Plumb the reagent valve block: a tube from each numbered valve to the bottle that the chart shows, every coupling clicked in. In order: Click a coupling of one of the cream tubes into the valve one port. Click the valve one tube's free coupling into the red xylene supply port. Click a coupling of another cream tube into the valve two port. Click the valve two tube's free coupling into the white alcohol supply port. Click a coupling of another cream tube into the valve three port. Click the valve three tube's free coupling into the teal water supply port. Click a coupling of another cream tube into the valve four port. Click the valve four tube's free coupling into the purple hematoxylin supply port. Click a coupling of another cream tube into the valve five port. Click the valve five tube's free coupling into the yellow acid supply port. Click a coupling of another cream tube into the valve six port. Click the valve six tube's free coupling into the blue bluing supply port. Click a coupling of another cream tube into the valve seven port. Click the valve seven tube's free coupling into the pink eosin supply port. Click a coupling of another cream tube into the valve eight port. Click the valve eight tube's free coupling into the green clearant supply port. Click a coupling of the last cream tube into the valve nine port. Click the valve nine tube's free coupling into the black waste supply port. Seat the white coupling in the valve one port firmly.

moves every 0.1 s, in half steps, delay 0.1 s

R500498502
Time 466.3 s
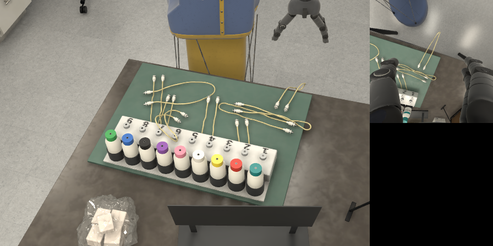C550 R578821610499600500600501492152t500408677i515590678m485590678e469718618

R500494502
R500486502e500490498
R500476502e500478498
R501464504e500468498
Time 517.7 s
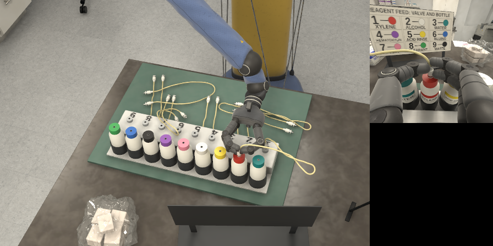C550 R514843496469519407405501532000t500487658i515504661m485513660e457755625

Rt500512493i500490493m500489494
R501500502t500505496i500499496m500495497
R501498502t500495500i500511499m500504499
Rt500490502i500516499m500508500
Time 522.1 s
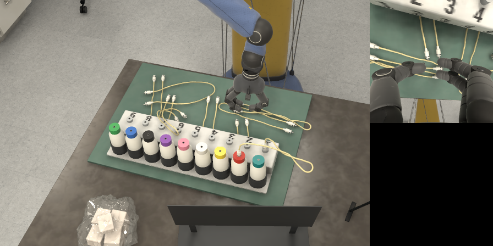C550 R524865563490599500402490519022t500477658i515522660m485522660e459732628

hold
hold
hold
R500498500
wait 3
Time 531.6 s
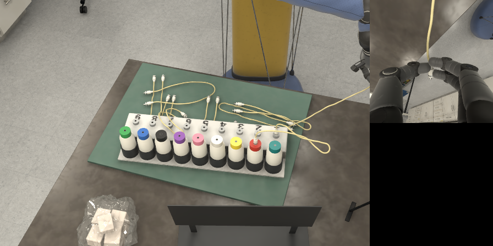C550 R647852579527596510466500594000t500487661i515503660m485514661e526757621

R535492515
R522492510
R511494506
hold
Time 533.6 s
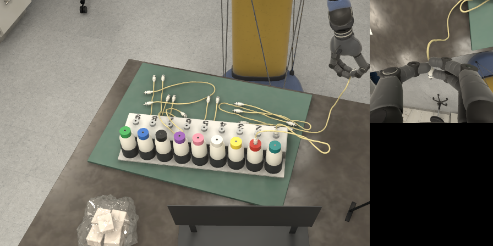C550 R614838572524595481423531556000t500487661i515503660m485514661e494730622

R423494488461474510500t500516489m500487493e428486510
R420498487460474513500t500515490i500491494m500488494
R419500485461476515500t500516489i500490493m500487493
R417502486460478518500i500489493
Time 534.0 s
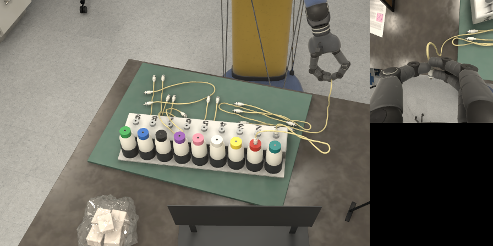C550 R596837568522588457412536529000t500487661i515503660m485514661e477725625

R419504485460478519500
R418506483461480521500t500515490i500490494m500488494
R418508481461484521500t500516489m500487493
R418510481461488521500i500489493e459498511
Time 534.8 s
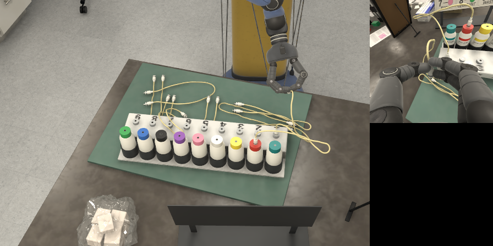C550 R561841558512557419401517497000t500488661i515503660m485514661e461723630

R432522475459514507500
R439522474461516506500
R449522474462518508500
R456522473463518510500
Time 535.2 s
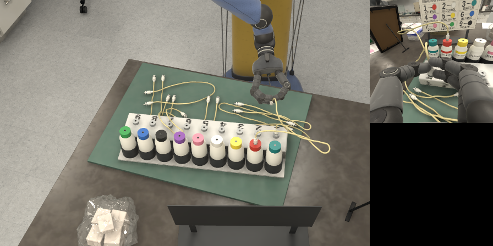C550 R545845551501532405401512503000t500488660i515503660m485514661e459732628

R461526471463518510500
R467528469465516509500
R475530463473514508500
R483526457480510504500
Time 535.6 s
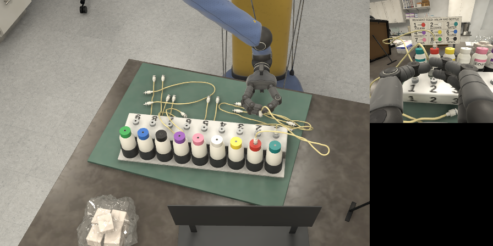C550 R535851543487505401401507513000t500488660i515503661m485514661e464754624

R491522458490506502500t500515490i500490494m500488494
R496512465496502502500t500516489i500490493m500487493
R498504481i500489493
hold
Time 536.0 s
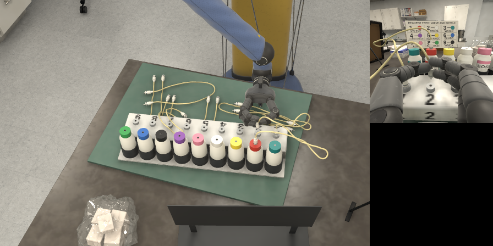C550 R533854535485500401401506515000t500488660i515503661m485514661e471755622

hold
Rt500513491i500492494m500489494
Rt500510493i500494496m500492496
R505498502t500509494i500495496
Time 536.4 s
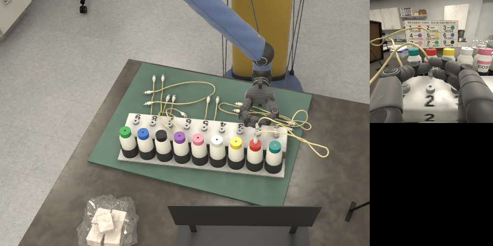C550 R533854535485500401401506515000t500487660i515503660m485514661e471754622

hold
hold
hold
hold
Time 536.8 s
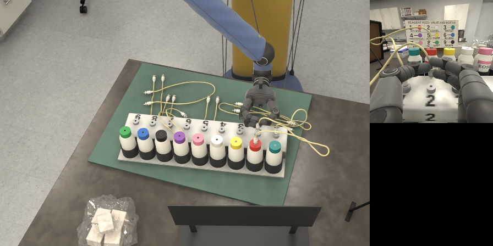C550 R534854535485500401401506515000t500487660i515504661m485514661e471755622

hold
hold
hold
R504510509502500499500
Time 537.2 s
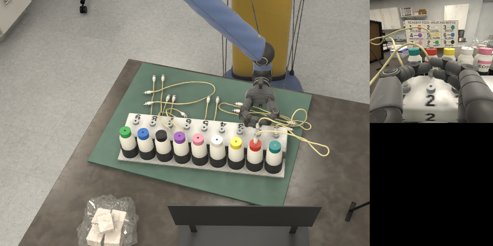C550 R534854535485500401401506515000t500487660i515504661m485514661e471755622

R506522515504500498500
R506520513
R503510503
R503506497
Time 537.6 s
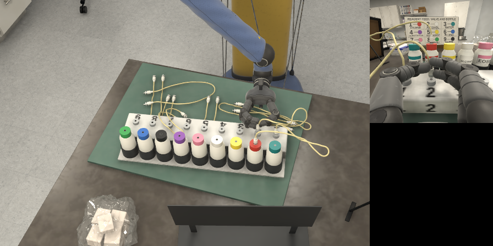C550 R534859537485502401401507515000t500487660i515504661m485514661e472758621

R502508495
R504510498t500510494
R503512501i500493496
R501516502504500498500t500511493i500492496m500490496
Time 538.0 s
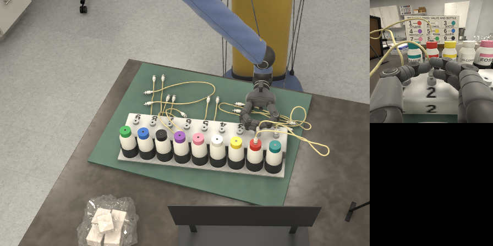C550 R534860536485502401401507515000t500487661i515504661m485514661e474758621

R501522502508500499500t500513492i500491495m500489495
R501524502508500499500t500514491i500490494m500488494
R500522500t500515490i500489493m500487493
Rt500517488i500488492m500486492
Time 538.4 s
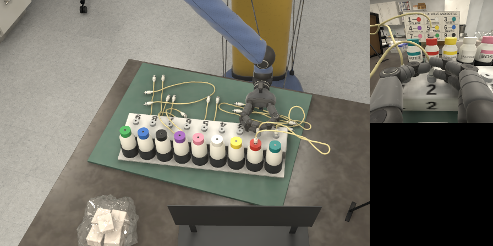C550 R534862536485505401402508516000t500487661i515504661m485515661e474758621

hold
R501510502499500503500t500517489
R501502502
R501500502498500501500
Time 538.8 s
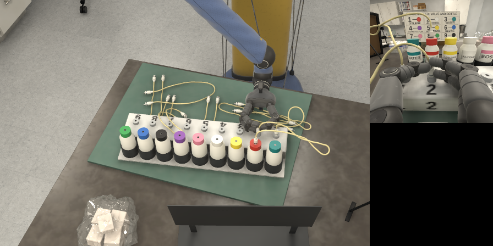C550 R534862536485505401401507515000t500487661i515504660m485515661e475757621

hold
hold
hold
hold
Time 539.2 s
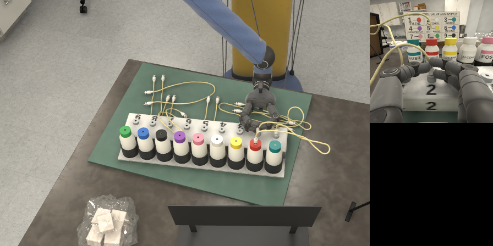C550 R534862536485505401401507515000t500487661i515504660m485515661e474758621

hold
R501500502t500514490i500491494m500488494
R501498502t500505494i500502497m500495496
Rt500494497i500514499m500504498
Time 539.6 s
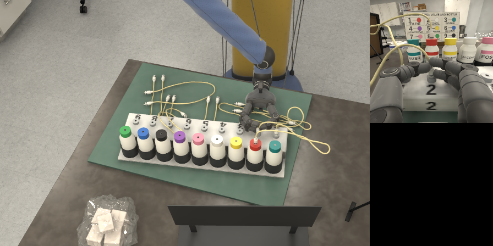C550 R534862536485505401401507515000t500487660i515504661m485514661e474758621

Rt500490500i500517500m500507499
Rt500489501i500515501m500508500
Rt500493501i500508501m500505501
Rt500498499m500502500
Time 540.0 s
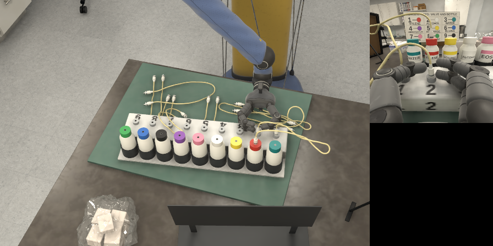C550 R534862536485505401401507515021t500477660i515520660m485521660e474758621

hold
R503496503
Rt500501500m500499500
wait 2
R506496524
R509492546
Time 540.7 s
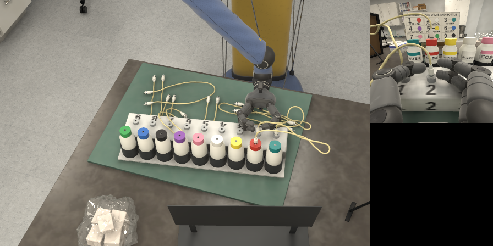C550 R534862538485505401401507515022t500477659i515522660m485521660e472759621

R507484562
R509478575
R505466587499500503500
R499456592501498502500
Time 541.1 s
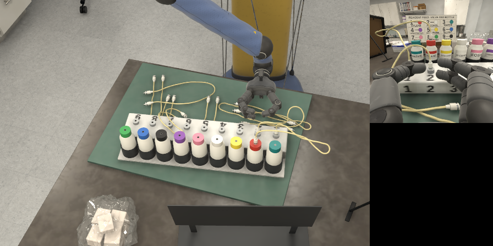C550 R536858551485505401401507516022t500477659i515522660m485521660e461766624

R486454574511492495500
R481460547522486490500
R486474523525486491500
R496488511525490493500
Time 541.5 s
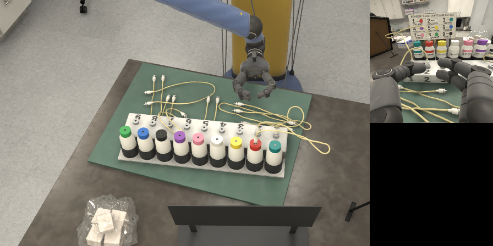C550 R532850564492517402401510510022t500477659i515522660m485521660e443764631

R497496503524492494500
R493496503525492493500e546346502
R489496500535494496500e496380526
R487502499547494497500e430450544
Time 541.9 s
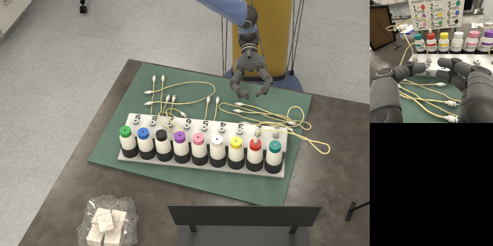C550 R530851565500539408401513506022t500477659i515522660m485521660e447732633

R487510499553496501500e418506538
R489516496553500505500e452522519
R495524493551504506500e498502501
R501528493549506507500
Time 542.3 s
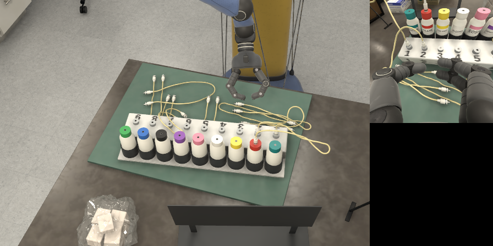C550 R527855564499567425401509509022t500477659i515522660m485521660e437733637

R505532496543508508500
R501534497535508505500
R500538500523506503500
R498536501512502502500
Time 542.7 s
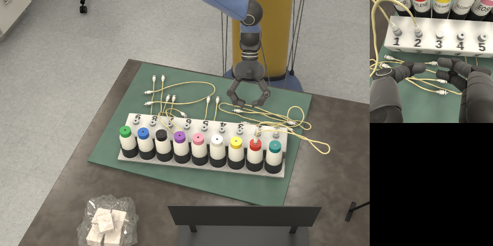C550 R527865564492586449401501516022t500477659i515522660m485521660e444733634

R501524502
hold
hold
hold
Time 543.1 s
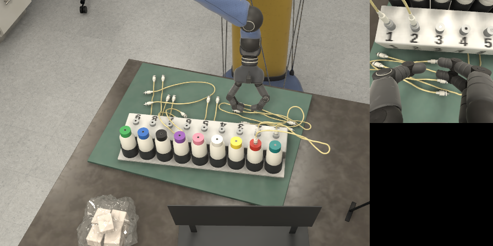C550 R526868564492586450401500516022t500477659i515522660m485521660e445736633

R503498503
hold
R503498501
R503498501
hold
R503498501
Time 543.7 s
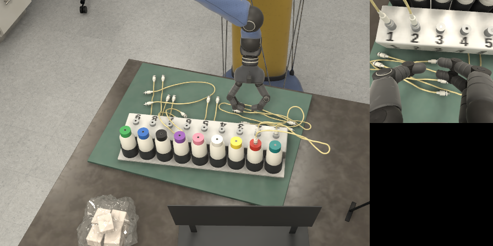C550 R527868564492586450401500516022t500477659i515522660m485521660e445736633

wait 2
R499518494
R499536483
R498538481
R498526481
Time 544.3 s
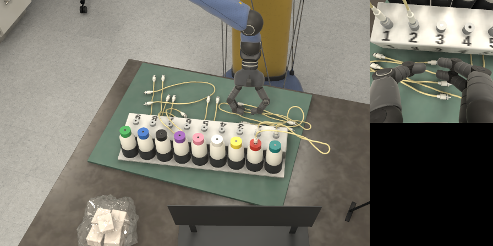C550 R526874561492587451401500516022t500477659i515522660m485521660e446741631

R498514481
R498504479
R499500483500502500500
R503498486500504500500
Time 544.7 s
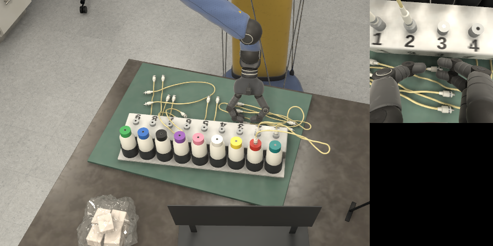C550 R526877557492587451401500516022t500477659i515522660m485521660e446743631

R505498482500506500500e517502493
R506496473500508500500i500499500
R506494463498508501500
R505494452498508501500i500498502
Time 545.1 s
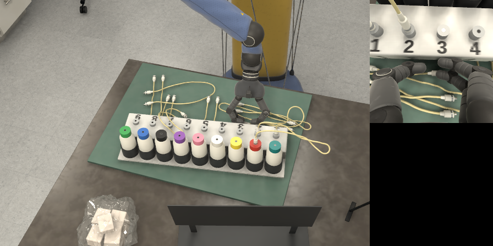C550 R526877554490587452402500521022t500477659i515523659m485521660e450743629

R502496449500508500500
R502496449500506500500
R501494452500506500500i500498503
R501494452500508500500i500497503
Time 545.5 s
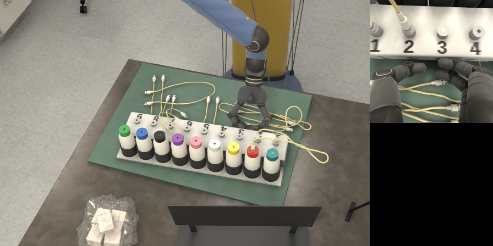C550 R526877546486587452404500529022t500477659i515523658m485521660e456746627

R499494452500506500500i500497504
R498494455500506500500
R498496461
R498496470501500502500i500498504
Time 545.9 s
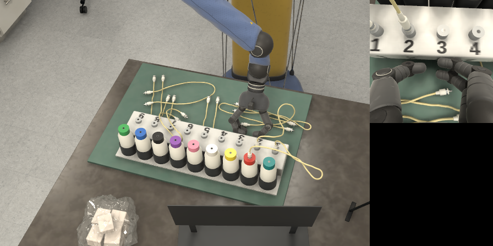C550 R526877540483587453406501535022t500477659i515522659m485521660e459747625

hold
R499496483500498500500
R502494495
R507490510
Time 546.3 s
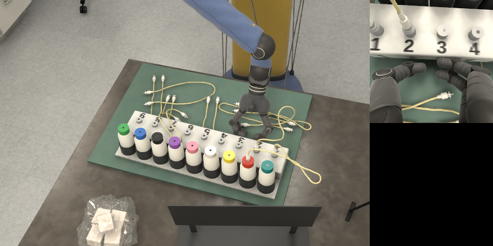C550 R526877538482587453407500536022t500477659i515522660m485521660e461747625

R515478529
R520464546i500500499
R522448556i500501497
R521444554e499460507
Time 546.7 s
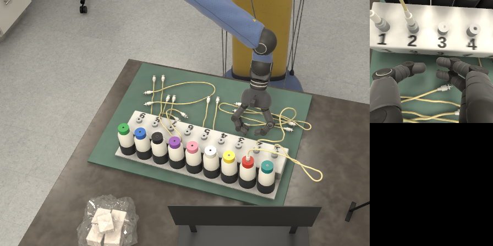C550 R529873542483587453406500535021t500477659i515520663m485521660e460744626

R514462531e503474503
R505486511
hold
hold
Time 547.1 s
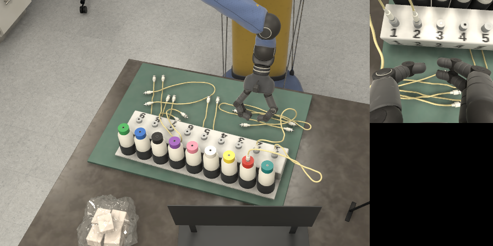C550 R531866550483586453406500535021t500477659i515521660m485521660e459738627

hold
hold
R504494505
hold
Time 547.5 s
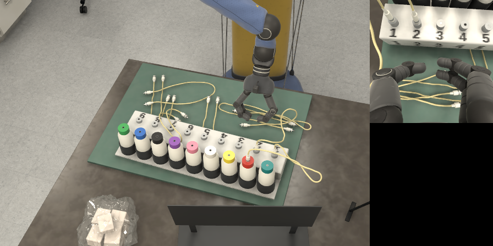C550 R531866550483587453406500535021t500477659i515521660m485521660e459737627

R503496501
R503496501
hold
hold
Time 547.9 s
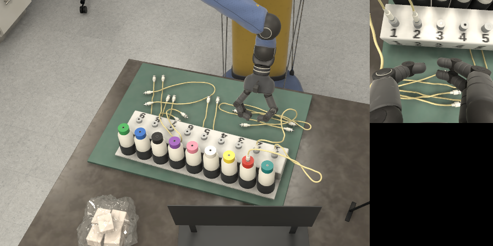C550 R531865550483587453406500535021t500477659i515521660m485521660e459737627

R502490510498510494500t500498500i500502500m500502500
R502482519495522489500
R501484522492536482500i500502500
R504490520491550474500
